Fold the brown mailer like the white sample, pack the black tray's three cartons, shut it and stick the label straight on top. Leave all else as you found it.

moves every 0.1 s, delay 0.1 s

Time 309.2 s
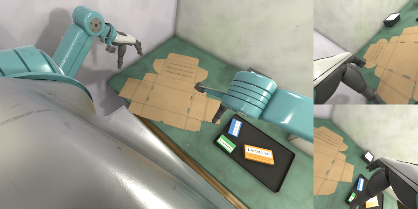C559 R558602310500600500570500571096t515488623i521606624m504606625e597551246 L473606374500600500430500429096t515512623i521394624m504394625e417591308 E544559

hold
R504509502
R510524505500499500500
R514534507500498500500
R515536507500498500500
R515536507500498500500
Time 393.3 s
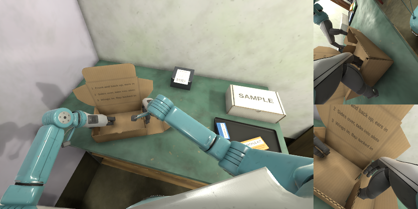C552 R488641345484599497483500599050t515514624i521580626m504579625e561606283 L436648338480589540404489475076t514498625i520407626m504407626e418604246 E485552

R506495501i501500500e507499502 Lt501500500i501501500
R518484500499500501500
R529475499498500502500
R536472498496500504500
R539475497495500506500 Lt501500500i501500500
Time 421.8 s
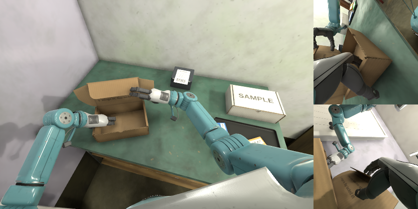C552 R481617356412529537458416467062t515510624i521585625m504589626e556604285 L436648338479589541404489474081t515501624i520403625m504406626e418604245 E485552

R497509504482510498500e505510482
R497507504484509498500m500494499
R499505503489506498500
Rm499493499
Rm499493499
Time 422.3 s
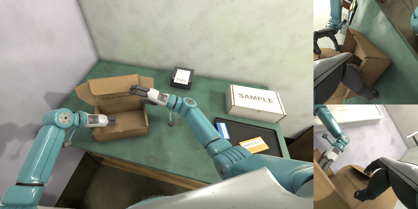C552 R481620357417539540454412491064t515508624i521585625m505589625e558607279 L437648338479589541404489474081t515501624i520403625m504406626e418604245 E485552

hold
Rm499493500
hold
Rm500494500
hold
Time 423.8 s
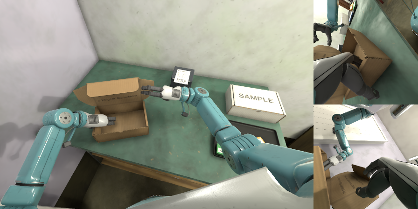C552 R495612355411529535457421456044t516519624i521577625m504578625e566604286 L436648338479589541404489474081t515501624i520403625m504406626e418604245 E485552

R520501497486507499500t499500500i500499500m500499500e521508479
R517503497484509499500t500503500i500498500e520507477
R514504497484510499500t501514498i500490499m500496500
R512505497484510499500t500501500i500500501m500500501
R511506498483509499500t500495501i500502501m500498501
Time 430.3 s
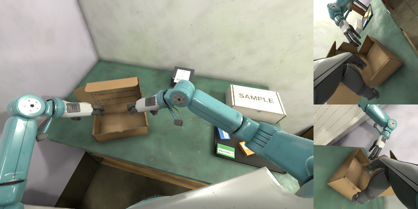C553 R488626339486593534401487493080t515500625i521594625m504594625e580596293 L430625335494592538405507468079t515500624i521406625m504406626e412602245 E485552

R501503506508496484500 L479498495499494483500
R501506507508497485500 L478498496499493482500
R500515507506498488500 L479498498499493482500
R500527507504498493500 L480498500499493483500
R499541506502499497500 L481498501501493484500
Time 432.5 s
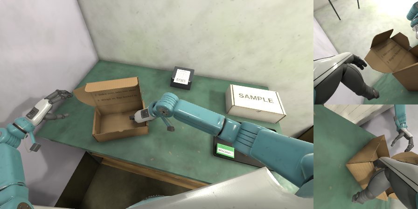C552 R488648345503589546401510488079t515500625i521593626m504594625e572598294 L406621345541561567468579447079t515500624i521406625m504406626e417604247 E485552

Ri504506499
L499500501
hold
Lt500499500i500502500m500501500
Ri504506499 L505501512500501500500t500493500i500507500m500506500
Ri504507499 L512501527500503500500t500488500i500512500m500512500
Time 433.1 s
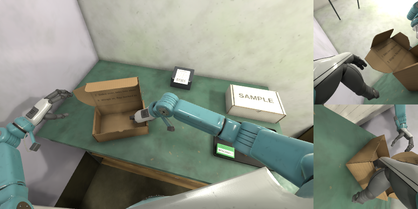C552 R488648345503589546401510488079t515500625i521593625m504594625e572597294 L406621346541562567468579448078t515500624i521407625m504406626e417603248 E485552

L518500519500505500500t500488500i500512500m500512500
R501508499 L520500495500507500500t500489500i500512500m500512500e501504494
L520502476500509500500t500490500i500505500m500505500e498510477
L521501471500511500500t500497500i500505500m500506500e497509477
L528502477500513501500t500498500
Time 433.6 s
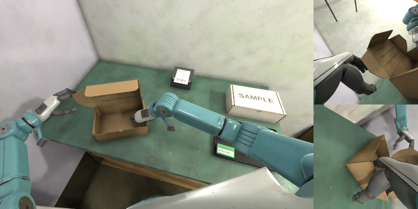C552 R488648345503589546401510488079t515500625i521593625m504594625e572597294 L415621345549561562462579452046t515483624i520423625m504422626e417603246 E485552

Ri504508499 L534501485500513501500i501501500m500501500
L536501495500509500500t501491499i500506499m500503499e506505495
L536501503500505500500t501482496i500510498m500506498e506505496
Ri503508499 L533500511t500499500i501497501m500501500e504502501
L529500518e503498509
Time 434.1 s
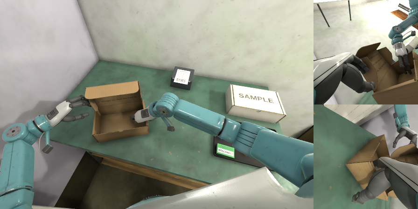C552 R488648345503589546401510488079t515500625i521593625m504594625e572597294 L433621341558562554455579458026t516472623i520433624m504429624e419606243 E485552

L521500525m500495502e501493517
L513501527i500498500m500496501e498489523
L506501523m500495501e497490520
L502501515
L501500507499500500500
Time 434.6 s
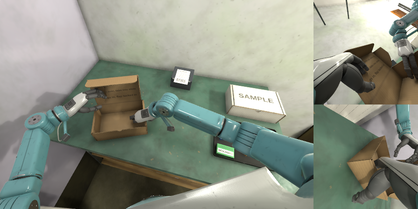C553 R488648345503589546401510488082t515500625i520599625m504594625e572598294 L441621352558561554454579459040t515480624i521426625m504426625e419602252 E485552

Ri505501501
Ri505500501 L500500501500500500500
Ri505499501
Ri505498500
Ri505497500 L499501500
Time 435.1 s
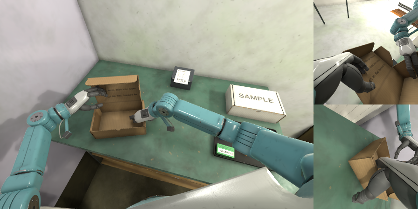C552 R488648345503589546401510488082t515500625i520599625m504594625e572598294 L442621353558562553454579459040t515480624i521426625m504425625e419601253 E485552

Ri505496500 L500502491
Ri505496501 L501502477m499499501
Ri505495501 L501503461
Ri505494501 L502504451m500501500
Ri505494501 L502503461
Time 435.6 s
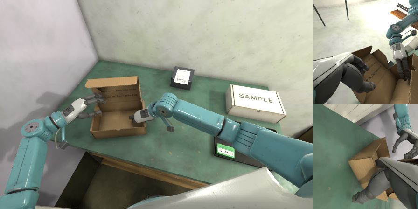C553 R487648345503589546401509488081t515500625i521598625m504594625e571598294 L442622338558562554454579458041t515480624i521426625m504424626e419607237 E485552

Ri505493501 L502501482
Lm500501499
Ri504493501
Lm500501500
Ri504493502
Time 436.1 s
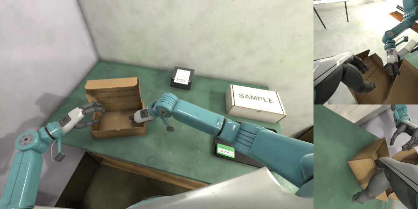C552 R487648345503589546401509488081t515500625i522596625m504594625e571598294 L442622333558562553455579458040t515480624i521426625m504425625e419609232 E485552

Ri504492502
Ri503492502
R504505499499501496500i503492501 L496500498497498500500t500506500i500494500m500495500
R502500498499505496500i503492501 L490500493491494500500t500511500i500489500m500489500
R505496499500506496500i503492501 L486499489486491500500t500516500i500484500m500484500
R510494500500505497500 L486498487485490500500t500518500i500483500m500482500
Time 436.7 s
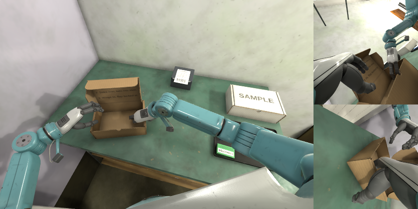C553 R488647344506589545401511492078t515500625i523592626m504594625e571598293 L440622331555566551457575449054t515487624i521418626m504419626e416608227 E485552

R519494502500503499500i500498500 L486497488486490500500t500516500i500485500m500485500
R526496503i497504499 L486497488486490500500
R530498504i497506499 L485498488485490499500
R529499504 L485498488485490499500
R522498504i499503500 L485498488486490500500
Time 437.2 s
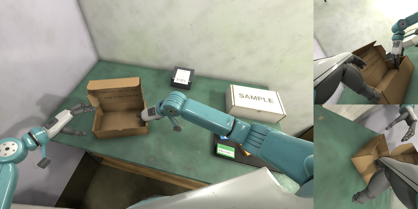C553 R500645346509589545401512496079t515500625i522593626m504594625e582596292 L431621324547579540469557424090t515506624i521400626m504401626e408605217 E485552

R512495501i499501500 L485498488486490500500
R502488498 L485498488485490499500
R496477494 L485499488485490499500
R495465492 L485499488485490500500
R497455490 L485498488485490500500
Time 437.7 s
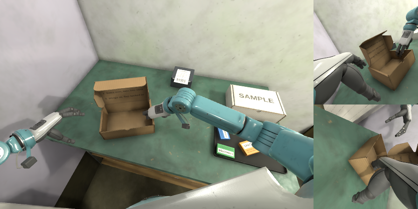C553 R503638345509589545401512496080t515500625i521594626m504595625e585594293 L423621317541587526485535408090t515506624i521400626m504401626e402601213 E485552

R499462492 L488498491489492500500
R500481496
R500496499 L499501499
hold
L500500500
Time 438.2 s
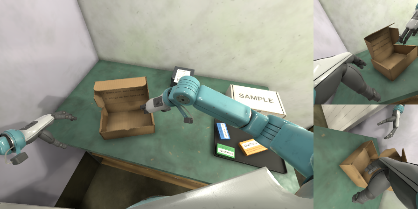C553 R503626342509589545401512496080t515500625i521594626m504595625e586591295 L419620314538590519493523403090t515506624i521400626m504401626e400600212 E485552

L500500500499500500500
hold
R500500500
hold
hold
R501498500497507502500t500493500i500506500m500506500
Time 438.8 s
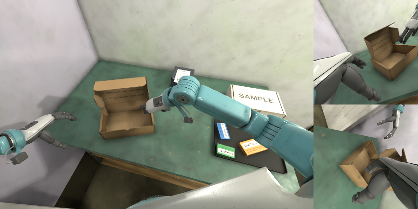C553 R503626342509589545401512496080t515500625i521594626m504595625e586591295 L419620314538591518493522403090t515506624i521400626m504401626e400600212 E485552

R502497500495514504500t500488498i500511499m500512500
R504497499494517505500
R507497498493517505500i500505499
R509497498493517505500
R511498498494517505500
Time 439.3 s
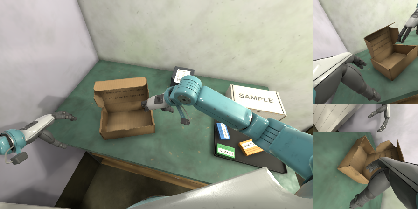C553 R505624341512594532402505520096t515488623i521606624m504606625e586594292 L419620314538591518493522403090t515506624i521400626m504401626e400600212 E485552

R513498497494517505500
R514498497494517505500
R515499497494517505500
R517499497494517505500
R520500496496517504500e509506484
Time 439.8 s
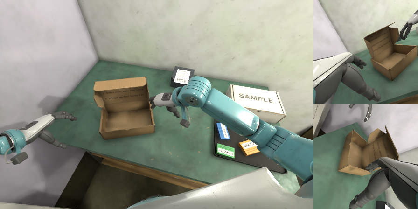C553 R512624339511598518413500549096t515488623i521605624m504606625e590596286 L419620314538591518493522403090t515506624i521400626m504401626e400600212 E485552

R522500495498517503500e511505481
R528501493499516502500e517502479
R535501491499516502500
R542502489499517502500
R547501489499517502500
